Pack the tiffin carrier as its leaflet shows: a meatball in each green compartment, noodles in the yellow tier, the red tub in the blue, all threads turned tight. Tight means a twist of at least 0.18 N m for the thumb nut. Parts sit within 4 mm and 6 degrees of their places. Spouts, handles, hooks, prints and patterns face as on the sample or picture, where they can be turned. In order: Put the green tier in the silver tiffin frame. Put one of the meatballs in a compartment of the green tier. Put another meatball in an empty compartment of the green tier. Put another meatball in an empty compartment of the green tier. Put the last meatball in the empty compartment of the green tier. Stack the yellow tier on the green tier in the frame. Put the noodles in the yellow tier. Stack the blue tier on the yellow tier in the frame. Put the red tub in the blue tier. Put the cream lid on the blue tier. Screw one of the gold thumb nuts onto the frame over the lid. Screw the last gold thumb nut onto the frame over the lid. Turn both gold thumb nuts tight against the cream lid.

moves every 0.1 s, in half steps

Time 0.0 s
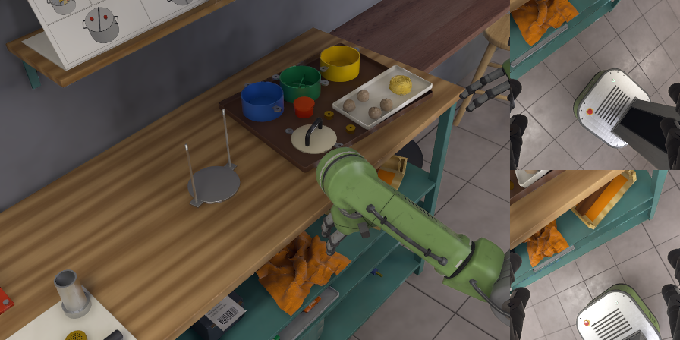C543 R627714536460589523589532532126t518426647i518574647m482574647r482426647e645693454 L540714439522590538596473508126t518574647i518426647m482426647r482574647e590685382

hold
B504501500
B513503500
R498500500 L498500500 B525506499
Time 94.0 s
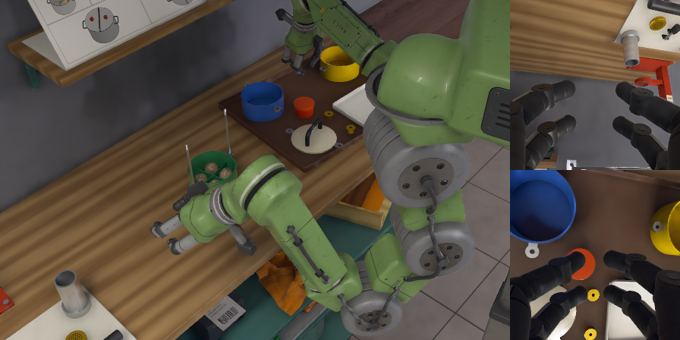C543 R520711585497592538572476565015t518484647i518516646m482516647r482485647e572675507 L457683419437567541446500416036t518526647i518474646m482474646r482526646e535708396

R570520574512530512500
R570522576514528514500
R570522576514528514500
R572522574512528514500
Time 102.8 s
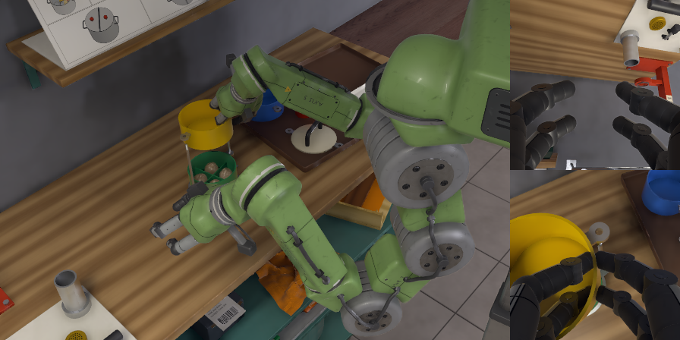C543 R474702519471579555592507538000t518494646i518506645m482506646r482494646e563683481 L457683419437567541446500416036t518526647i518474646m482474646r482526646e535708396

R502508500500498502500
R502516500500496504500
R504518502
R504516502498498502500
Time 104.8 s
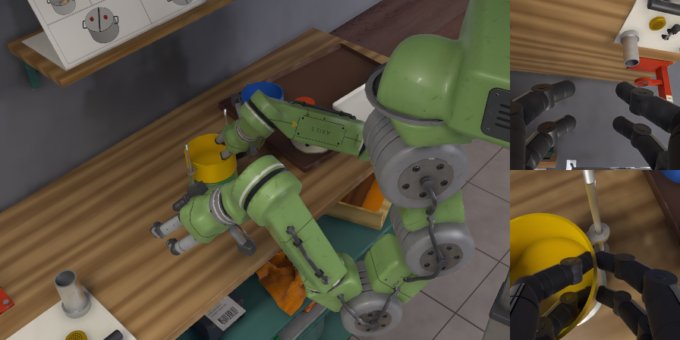C543 R474727519469578554591509540000t518494646i518506645m482506646r482494646e569693481 L457683419437567541446500416036t518526647i518474646m482474646r482526646e535708396

hold
hold
hold
R502500500500500500500t500519489i500473484m500472483r500528482
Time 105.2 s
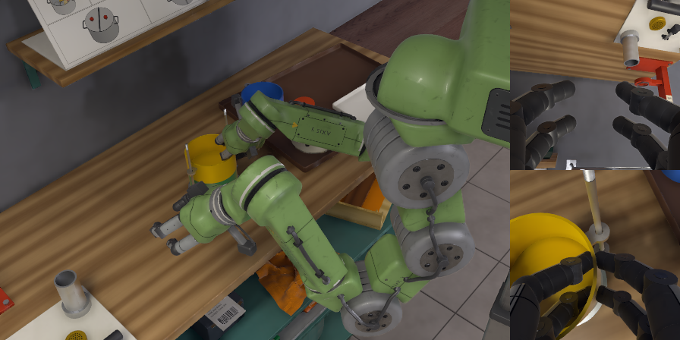C543 R474727519469578554591509540000t518494646i518506645m482506646r482494646e569693481 L457683419437567541446500416036t518526647i518474646m482474646r482526646e535708396

Rt500507497i500490496m500490496r500510496
Rt500499500i500501500m500501500r500499500
Rt500499500r500499500
Rt500499500i500502500m500501500r500499500
Rt500498499m500502499r500499499
Rt500495500i500505500m500505500r500495500
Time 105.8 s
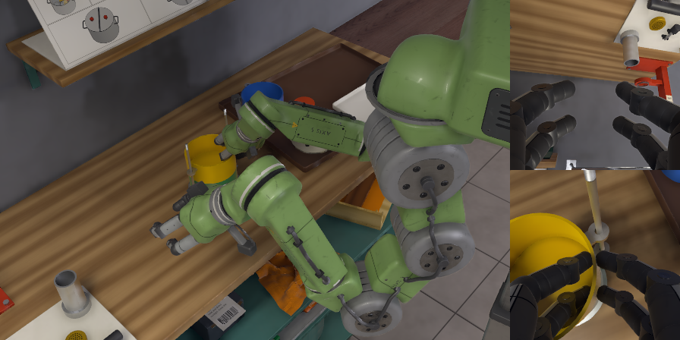C543 R474727519469578554591509540001t518491646i518509646m482509646r482491646e569693481 L457683419437567541446500416036t518526647i518474646m482474646r482526646e535708396

Rt500494500i500506500m500507500r500494500
Rm500505500
Rm500502500
R502496500r500499500
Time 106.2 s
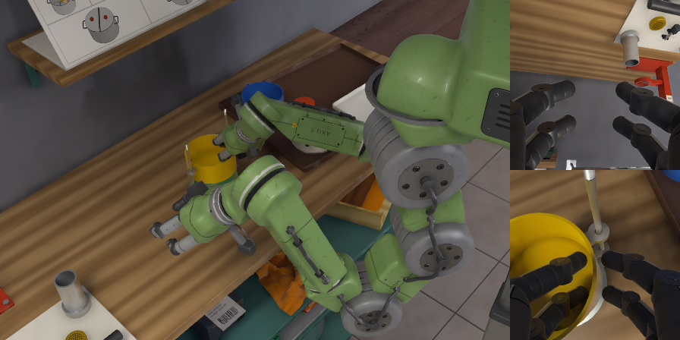C543 R474727519469578554591509540012t518486646i518514646m482514646r482486646e569693481 L457683419437567541446500416036t518526647i518474646m482474646r482526646e535708396

R502484500
R502470500
R502460500
R504458500
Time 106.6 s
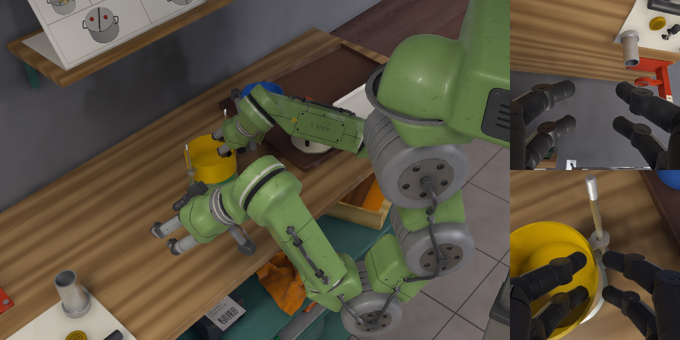C543 R474722519469578554591509540013t518485646i518514646m482514646r482486646e569692481 L457683419437567541446500416036t518526647i518474646m482474646r482526646e535708396

R502460500
R502466502e494482500
R502478502e496488500
Re500496500
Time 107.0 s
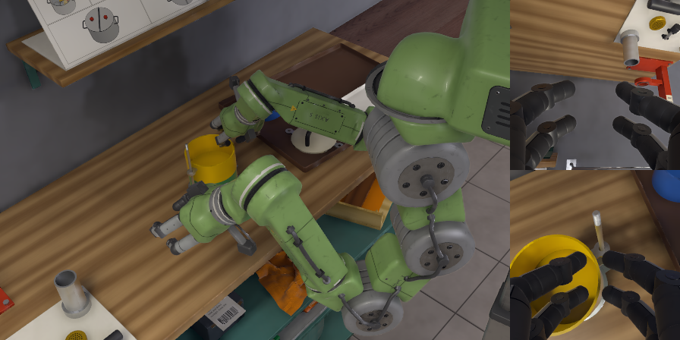C543 R474715519468578554591509540013t518485646i518514646m482514646r482486646e568689481 L457683419437567541446500416036t518526647i518474646m482474646r482526646e536707396

hold
hold
hold
hold
R504478500t500494500i500506500m500507500r500494500
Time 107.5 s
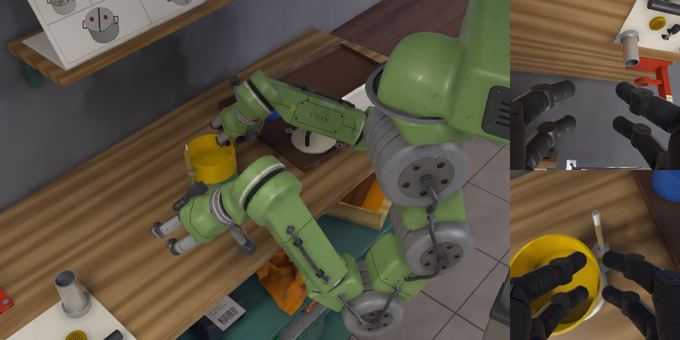C543 R474715519469578554591509540013t518485646i518515646m482514646r482485646e568689481 L457683419437567541446500416036t518526647i518474646m482474646r482526646e536707396

R510456504500502500500t500488500i500512500m500512500r500488500
R527438519494508504500t500484500i500517500m500517500r500483500
R549434533488516506500t500482500i500519500m500519500r500481500
R571448550482522507500
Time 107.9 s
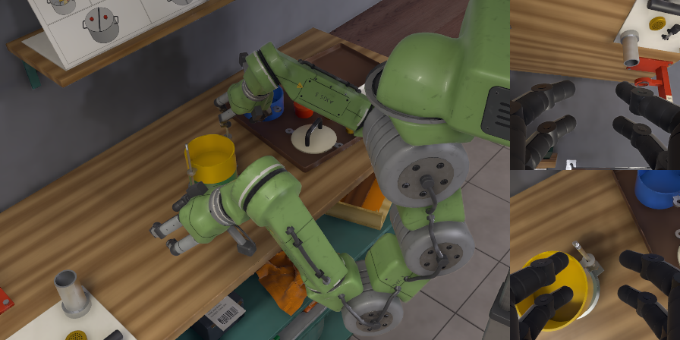C543 R481703524470581551593514533050t518467647i518532646m482532646r482468647e569685483 L457683419437567541446500416036t518526647i518474646m482474646r482526646e536707396

R586474560478526507500m500508500
R592498567478528507500r500497500
R592514567478530507500
R592522565478530507500
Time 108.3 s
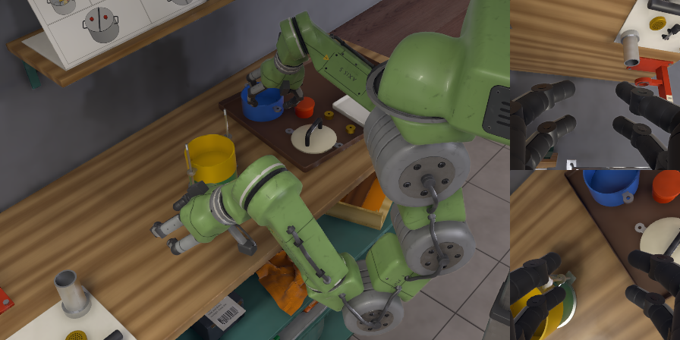C543 R500703537474587543597524510059t518462646i518537646m482537646r482463647e578686487 L457683419437567541446500416036t518526647i518474646m482474646r482526646e536707396

R592526563480530505500
R590526565480530503500
R590526563480532503500
R590526563480532503500
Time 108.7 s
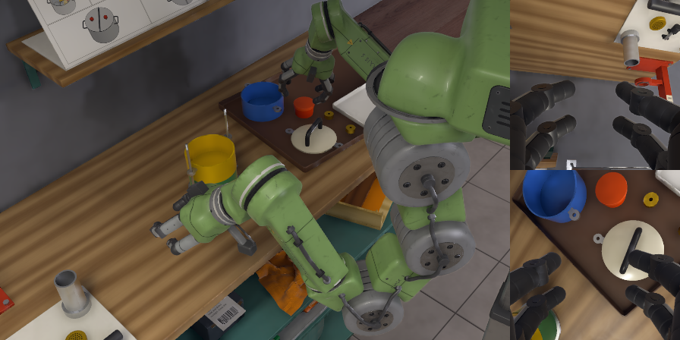C543 R519709551479592534595527485059t518462646i518538646m482537646r482463647e586688489 L457683419437567541446500416036t518526647i518474646m482474646r482526646e536707396

R590526563482532501500
R590526565482532501500
R588526563482532501500
R588524563482532499500
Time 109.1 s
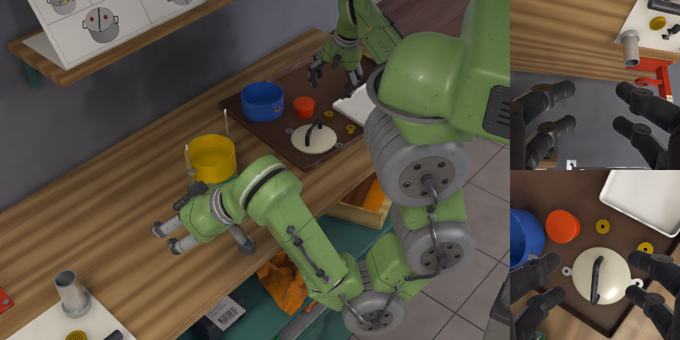C543 R538715564485596525588525459059t518462646i518538646m482537646r482463647e589689493 L457683419437567541446500416036t518526647i518474646m482474646r482526646e536707396

R588524563484532498500
R590524563484532498500
R590524563484532498500
R590524561486532498500
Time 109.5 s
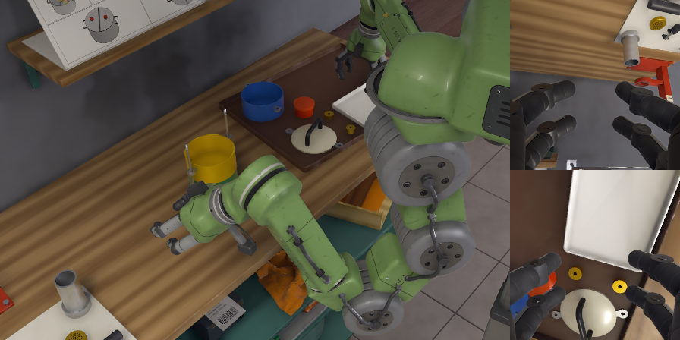C543 R557721578490598515576517437059t518462646i518538646m482537646r482463647e591687501 L457683419437567541446500416036t518526647i518474646m482474646r482526646e536707396

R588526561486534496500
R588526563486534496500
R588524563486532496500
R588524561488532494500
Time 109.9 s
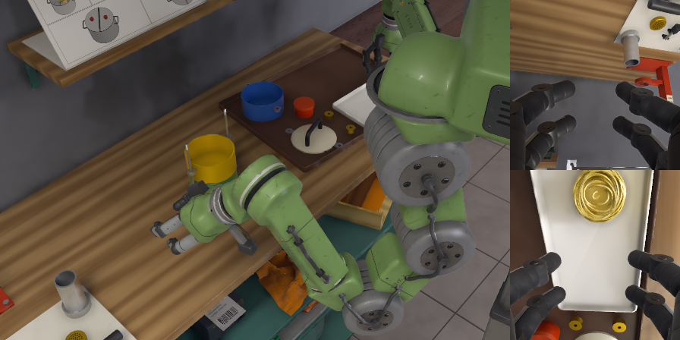C543 R576726591495600505559507419059t518462646i518538646m482537646r482463647e593685513 L457683419437567541446500416036t518526647i518474646m482474646r482526646e536707396

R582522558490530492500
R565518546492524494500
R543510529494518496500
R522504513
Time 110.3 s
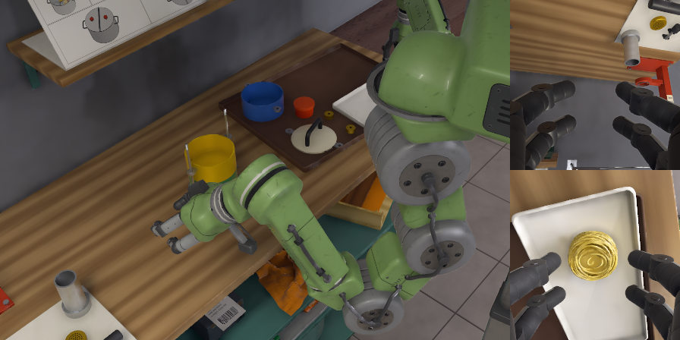C543 R588730600499600499545499411059t518462646i518538646m482537646r482463647e596682524 L458683419437567541446500416036t518526647i518474646m482474646r482526646e536707396

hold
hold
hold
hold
